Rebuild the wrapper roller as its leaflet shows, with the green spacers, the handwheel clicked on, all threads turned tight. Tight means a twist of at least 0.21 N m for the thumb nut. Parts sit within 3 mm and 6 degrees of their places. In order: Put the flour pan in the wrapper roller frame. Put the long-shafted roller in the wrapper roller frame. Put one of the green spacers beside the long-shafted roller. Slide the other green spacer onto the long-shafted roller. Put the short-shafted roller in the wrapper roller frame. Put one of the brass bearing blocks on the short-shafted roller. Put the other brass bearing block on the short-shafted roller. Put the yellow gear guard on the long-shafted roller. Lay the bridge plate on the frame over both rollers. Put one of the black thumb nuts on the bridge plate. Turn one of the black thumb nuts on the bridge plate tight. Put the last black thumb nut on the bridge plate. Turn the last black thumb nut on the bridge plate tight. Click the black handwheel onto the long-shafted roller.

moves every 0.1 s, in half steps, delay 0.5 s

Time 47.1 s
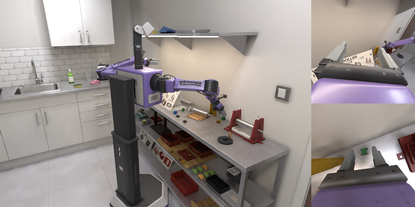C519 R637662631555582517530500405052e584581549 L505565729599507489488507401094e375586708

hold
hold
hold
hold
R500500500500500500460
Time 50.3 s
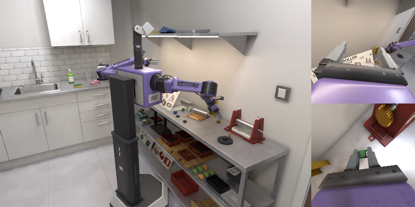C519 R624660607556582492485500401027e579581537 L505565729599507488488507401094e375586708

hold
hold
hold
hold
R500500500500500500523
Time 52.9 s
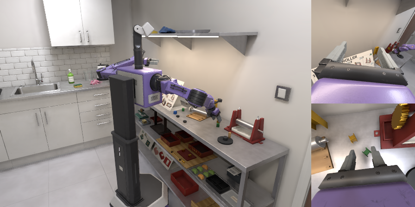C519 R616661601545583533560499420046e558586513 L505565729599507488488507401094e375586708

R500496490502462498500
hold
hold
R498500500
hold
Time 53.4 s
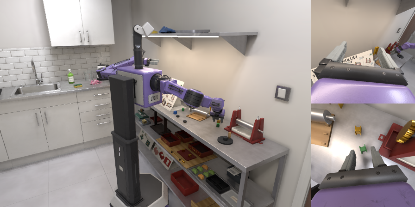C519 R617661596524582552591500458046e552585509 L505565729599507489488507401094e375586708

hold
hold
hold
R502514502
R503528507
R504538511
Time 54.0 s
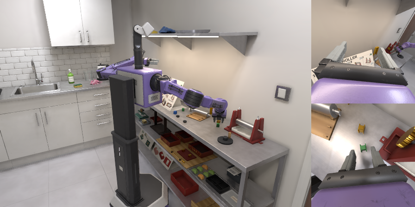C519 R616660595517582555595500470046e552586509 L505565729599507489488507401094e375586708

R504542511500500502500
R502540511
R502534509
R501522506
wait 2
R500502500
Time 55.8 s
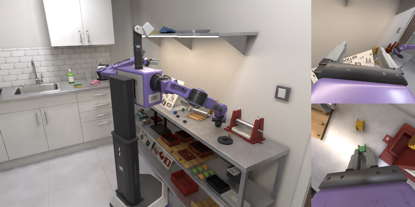C519 R617670598516582555596501470021e558586513 L505565729599507489488507401094e375586708

hold
hold
hold
hold
R505476493500502500500
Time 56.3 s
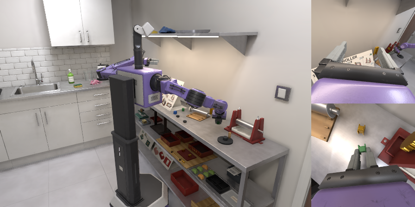C519 R617663598517582555596500470021e555586511 L505565729599507489488507401094e375586708

R515450485500506500500
R526412470500512500500e473494483
R536384462500516500500e467492480
R543362453500520500500e467490480
R548350450500522500500
R551344445500524500500
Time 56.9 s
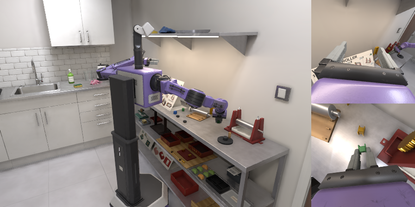C519 R618661597517582554595500470021e555586511 L505566729599507489488507401094e375586708

R559348436500528500500
R574374418498536502500
R592408401498544502500
R607446384498552502500
R618478374500556500500
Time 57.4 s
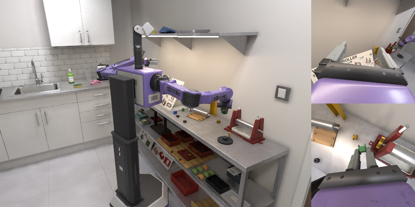C519 R625637589523582552591500459021e549585507 L505565729599507489488507401094e375586708

R621506366498558500500e524488513
R619526368498558500500
R604542381498552500500
R586554402498544500500
R557560433498530500500
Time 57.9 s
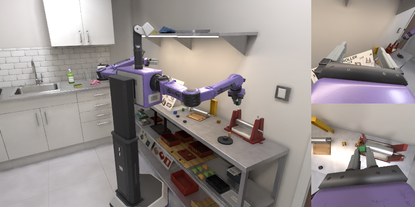C519 R642616571535583543577501436021e549584508 L505565729599507489488507401094e375586708

R531558463
R513544484
hold
hold
hold
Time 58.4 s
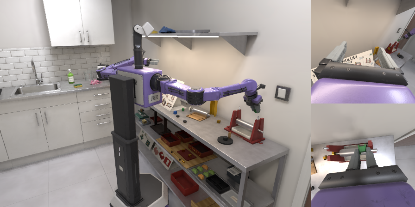C519 R662622548547583529551501414021e554582511 L505565729599507489488507401094e375586708

hold
R500502500
R498506498498500500500
R498510498
R498512500
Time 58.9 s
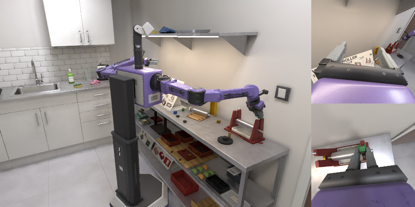C519 R665629545549583526546500411021e556583512 L505565729599507489488507401094e375586708

R500514500
R500516500
hold
hold
hold
hold
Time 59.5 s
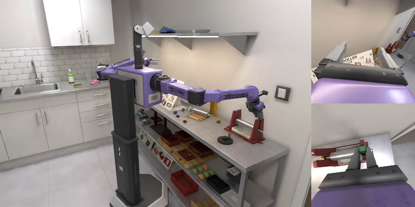C519 R665630545549583525546500411021e556583512 L505565729599507489488507401094e375586708

R500516500
R500534498
R500554498
R501562496
R501562496
R503558496
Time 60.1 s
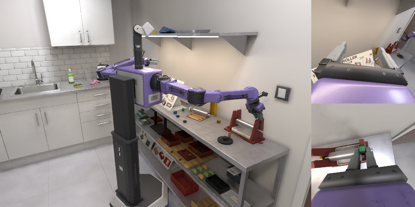C519 R665632545549583525546499411021e556583512 L505565729599507489488507401094e375586708

R503546496
R503536496
hold
R503514496
hold
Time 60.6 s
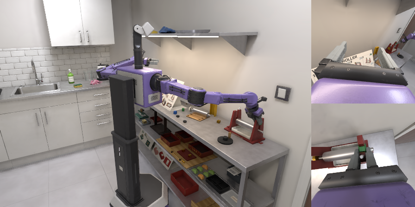C519 R665641545549583525547500411021e557584512 L505565729599507489488507401094e375586708

hold
hold
R502502498500500500500
hold
hold
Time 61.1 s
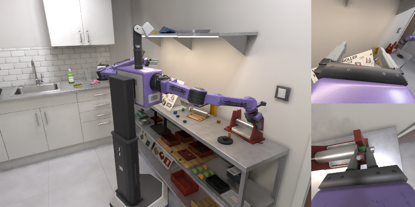C519 R665648545549583526547500412021e558584513 L505566729599507489488506401094e375586708

hold
R500502498500500500516
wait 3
R500488500
R500466500
R500438498498502502500
R500410498
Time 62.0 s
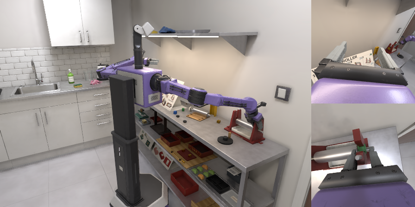C519 R665648545549583526547500412037e558584513 L505565729599507489488507401094e375586708

R498390502500500500500
R492374511500494498500
R478372528502486498500
R456380559503476496500
R432400589503470496503
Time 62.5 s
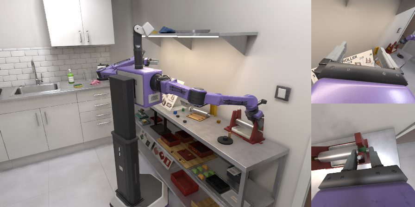C519 R665643544549583525546500411037e557584513 L505565729599507489488507401094e375586708

R413430616502468498500
R399458634500468500500e478496486
R392480640500468500500
R387494646500470500505
R387500646502470502500
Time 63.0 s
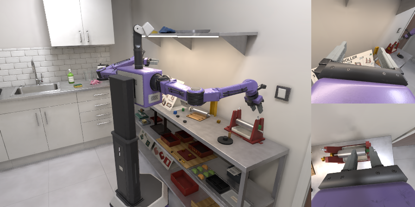C519 R661619550548583530553500415038e555583511 L505565729599507489488507401094e375586708

R385502645502470502500
R385502645502470502500
R385502645502470502500
R385502645502470502500
R385502647502470502500
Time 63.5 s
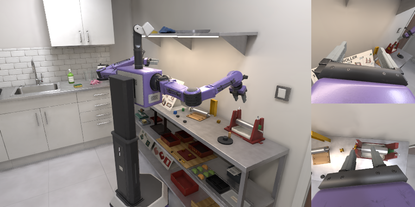C519 R642612576542582539569499428045e550583508 L505565729599507489488507401094e375586708

R385502645500472500500
R385504643500472500500
R385510643500472500500
R388520640502470500500
R391540636502470500500
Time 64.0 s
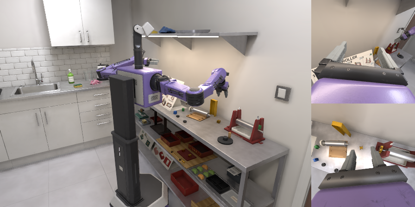C519 R620612604533582547582500443045e554584511 L505565729599507489488507401094e375586708

R394564629502472502500e572490591
R400586620502474502500e567500598
R407604613502476502500e562512605
R412614608502476500500e553520608
R413622604502476500500e548530615
